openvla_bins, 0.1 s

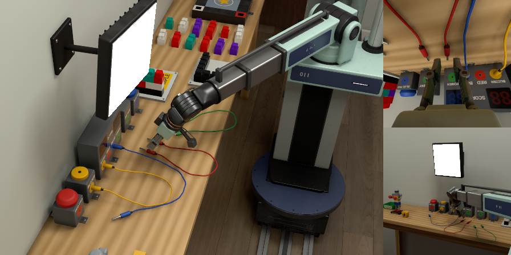R -125 51 1933, -49 51 70, -41 57 -71, 26. Base. Camera 2120, 4 -77 -64

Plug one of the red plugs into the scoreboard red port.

127 130 129 128 128 128 68 128 128 128
